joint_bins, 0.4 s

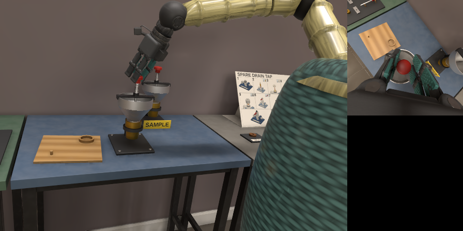R joints 136 30 61 113 99 56 60, 717 14 1053, 47 17 -86, 34 -94 0, 34. Torso joints 488. Camera -60 537 1215, 70 -65 -30, -64 -75 13

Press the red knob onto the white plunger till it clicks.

130 129 130 126 132 131 125 0 128
